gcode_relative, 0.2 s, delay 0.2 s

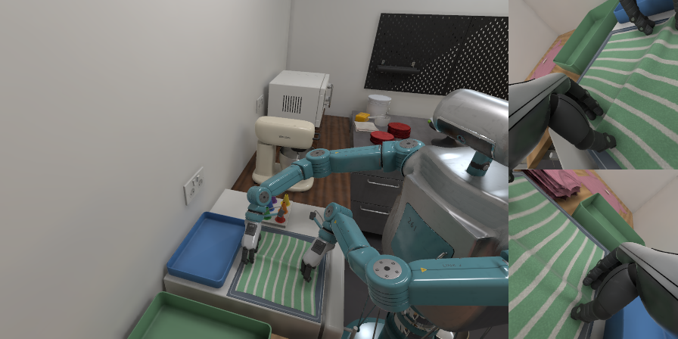R 613 -144 18, 1 2 -100, 45 89 2, 37, tips 15 4 124, 21 54 126, 4 58 126. L 430 -61 18, 2 0 -100, -73 -68 -2, 36, tips 17 -5 124, 21 -54 125, 4 -57 125. Base. Camera 700 506 776, -12 -85 -51, -99 12 2

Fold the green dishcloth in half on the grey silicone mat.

T1 G91 G1 X0.8 Y2.7 Z-0.1 A0.0 B0.0 C0.0 S16.0
T1 M100 (middle) 0.0 -2.1 0.3
T2 G91 G1 X0.8 Y2.9 Z0.0 A0.0 B0.0 C0.0 S14.3
T2 M100 (index) 0.0 2.7 -0.3
T2 M100 (middle) 0.0 3.1 0.0
